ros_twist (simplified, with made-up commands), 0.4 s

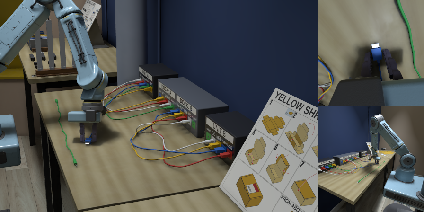R 410 -208 15, -9 -24 -97, -94 35 0, 27. Base. Camera 125 -1620 608, 32 89 -32, 94 -34 0

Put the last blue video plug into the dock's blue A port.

twist: {linear: {x: 0.000, y: 0.000, z: 0.000}, angular: {x: 0.00, y: 0.00, z: 0.00}}
gripper: {position: 0.000}
cmd_vel: {linear: {x: 0.000, y: 0.000}, angular: {z: 0.000}}
